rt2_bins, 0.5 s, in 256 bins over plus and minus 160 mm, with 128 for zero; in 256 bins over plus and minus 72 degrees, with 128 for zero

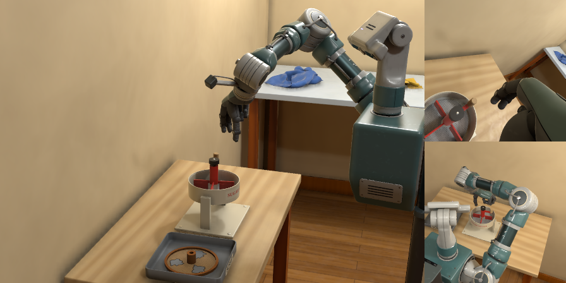R 453 54 266, 0 1 -100, 66 -75 -1, 60, tips 14 9 124, 24 84 125, 6 84 125, -10 41 66, -21 40 59. Base. Camera -152 1510 826, 39 -85 -35, -91 -41 0

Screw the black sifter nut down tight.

0 101 112 152 128 127 182 95 128 128 128 128 128 128 128 128 128 128 128 128 128 127 129 128 128 128
